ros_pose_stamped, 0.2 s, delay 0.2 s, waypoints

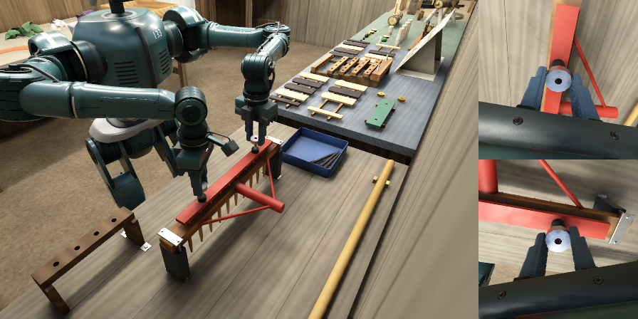R 516 -127 216, 1 0 -100, 54 -84 0, 29. L 477 109 216, 1 1 -100, 100 9 1, 31. Base. Camera 953 -438 702, -56 56 -61, 71 70 -1
right_pose: {position: {x: 0.5160, y: -0.1272, z: 0.2157}, orientation: {x: -0.959, y: -0.283, z: -0.004, w: 0.001}}
right_gripper: {position: 0.0288}
left_pose: {position: {x: 0.4770, y: 0.1094, z: 0.2157}, orientation: {x: -0.675, y: -0.738, z: -0.007, w: 0.001}}
left_gripper: {position: 0.0308}
base: {forward: 0.0000, left: 0.0000, turn_left: 0.000}

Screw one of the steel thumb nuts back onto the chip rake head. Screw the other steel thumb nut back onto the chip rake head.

right_pose: {position: {x: 0.5159, y: -0.1272, z: 0.2159}, orientation: {x: -0.959, y: -0.283, z: -0.004, w: 0.001}}
right_gripper: {position: 0.0003}
left_pose: {position: {x: 0.4747, y: 0.1083, z: 0.2157}, orientation: {x: -0.677, y: -0.736, z: -0.008, w: 0.001}}
left_gripper: {position: 0.0000}
base: {forward: 0.0004, left: 0.0006, turn_left: 0.001}
